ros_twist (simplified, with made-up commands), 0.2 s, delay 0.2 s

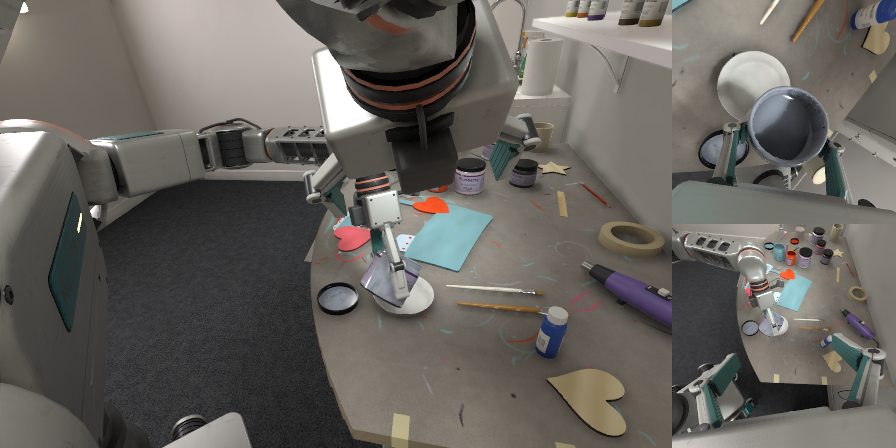R 480 -167 387, 47 49 -73, 84 -51 20, 144. L 581 15 85, -8 -40 -91, -24 -88 41, 88. Camera 272 -412 546, 37 77 -52, 87 -48 -9

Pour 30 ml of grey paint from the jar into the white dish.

right_twist: {linear: {x: 0.000, y: 0.000, z: 0.000}, angular: {x: 0.00, y: 0.00, z: 0.00}}
right_gripper: {position: 0.144}
left_twist: {linear: {x: 0.000, y: 0.000, z: 0.000}, angular: {x: 0.00, y: 0.00, z: 0.00}}
left_gripper: {position: 0.085}
